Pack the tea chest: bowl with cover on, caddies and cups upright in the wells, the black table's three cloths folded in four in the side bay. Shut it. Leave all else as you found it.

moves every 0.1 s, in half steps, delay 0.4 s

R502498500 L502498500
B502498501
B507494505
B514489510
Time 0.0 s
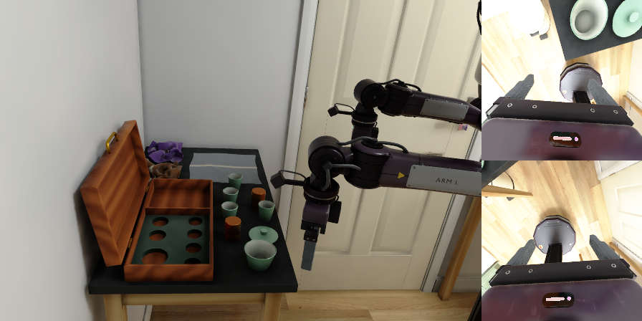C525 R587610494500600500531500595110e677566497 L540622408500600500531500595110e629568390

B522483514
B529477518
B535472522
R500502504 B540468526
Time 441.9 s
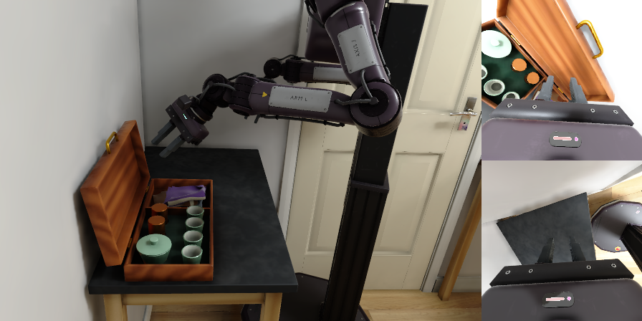C525 R514611591469595505594531486030e619557568 L448592466430571497442445560032e565546423

L474482494523484519496
L474484496522484518500
L474486494522484518500e497516523
L474484494523484519500e497516523
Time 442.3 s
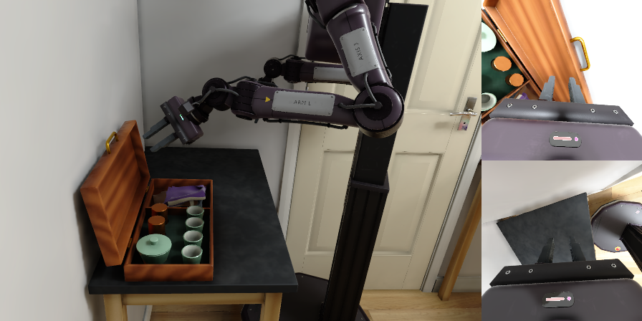C525 R514611591469595505594531486030e619557568 L443588465421562499444430545027e568549427

L476484493523484519500e496518528
L476484493520486518500
L480486494518488514497
L487490497513490511497
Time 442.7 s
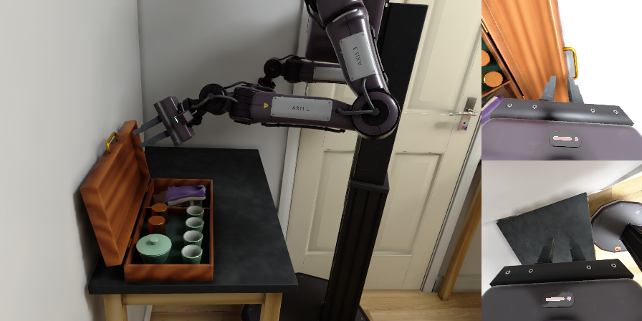C525 R514611591469595505594531486030e619556568 L436585463413549498452415522023e568553433

L493494497508492508497
hold
hold
L502498500
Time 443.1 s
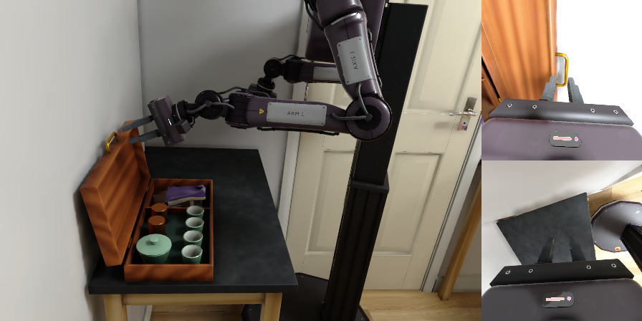C525 R514611591469595505594531486030e619557568 L430582462408538496462408503023e567556438

hold
hold
hold
hold
L500498500
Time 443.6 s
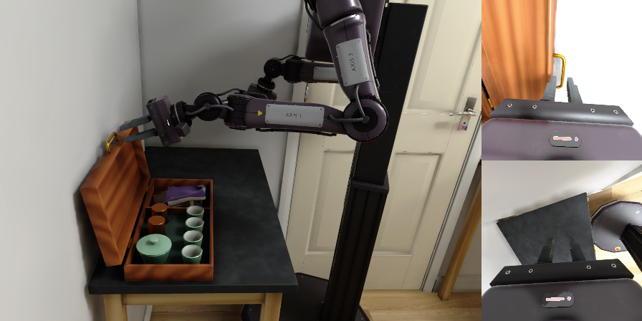C525 R514611591469595505594531486030e619556568 L429581461406535494465406498020e567558441

L496500501
L494500499
L492500500
L492500500502500500500
L492500500502500502497
L492500500
L492500500
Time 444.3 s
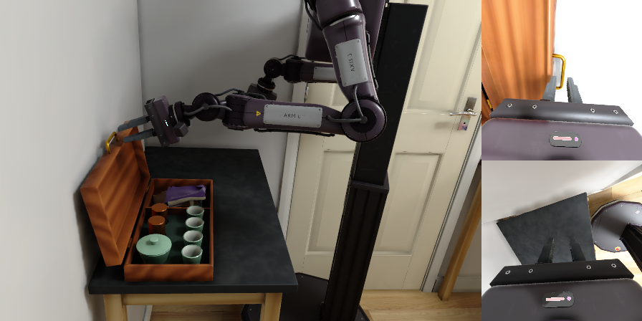C525 R514611591469595505594531486030e619556568 L428581461406535494465406498020e566558441

L492500500
L492500500
L492502500
L492502500
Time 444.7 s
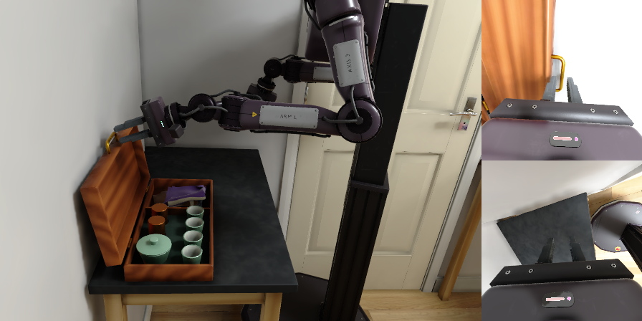C525 R514611591469595505594531486030e619556568 L425582461406534494466406497020e564559441

L492502500
L492502500
L492502500
L492502502
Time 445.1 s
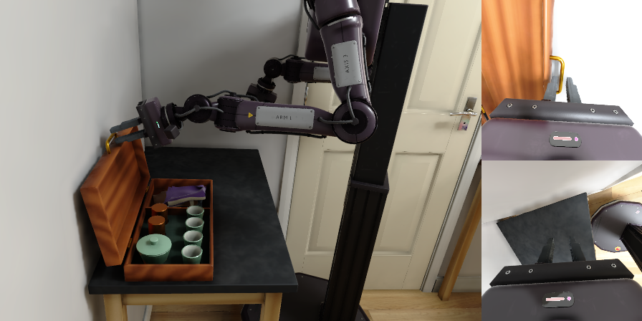C525 R514611591469595505594531486030e619556568 L423582461406534494466406497017e562559442

L494500501
L496500501
hold
hold
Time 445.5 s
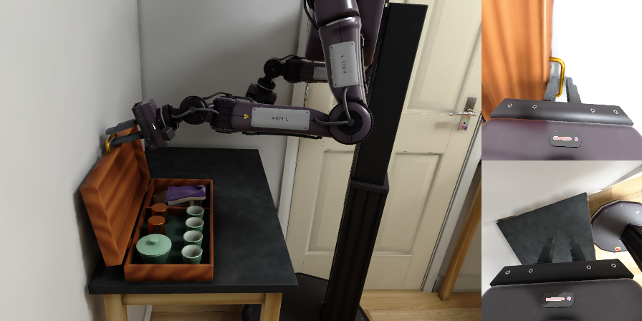C525 R514611591469595505594531486030e619556568 L420583460406534494466406497017e559560442

L502498500500500500496
hold
hold
L502498502
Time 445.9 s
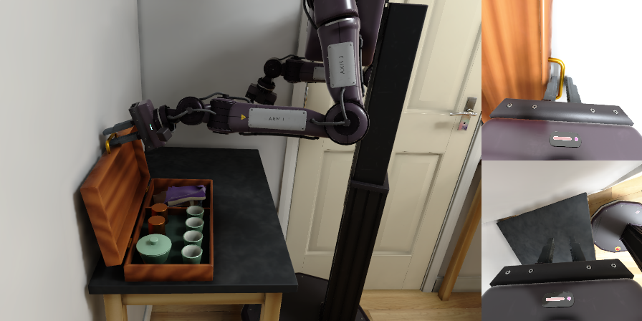C525 R514611591469595505594531486030e619556568 L419584460406534494466406497017e558561443

hold
L502498502500500500497
hold
L502498502500500500497
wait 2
